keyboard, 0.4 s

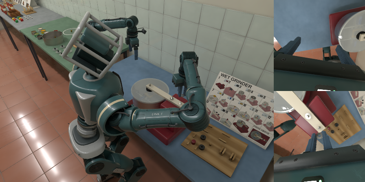R 212 633 713, 0 100 0, 97 0 23, 19. L -46 597 1086, -1 100 0, 31 0 -95, 110. Base. Camera 952, -2 65 76, 100 4 0

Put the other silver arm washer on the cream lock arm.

R> a2 f10 w1 x19
